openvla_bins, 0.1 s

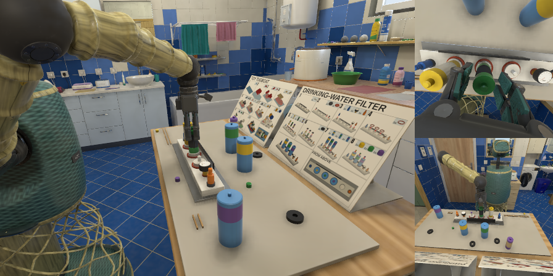R -56 -20 848, 5 93 37, 9 37 -93, 56. Base. Camera 431, -5 -93 -37

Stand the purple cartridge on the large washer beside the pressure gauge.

128 119 124 128 128 128 128 128 128 128
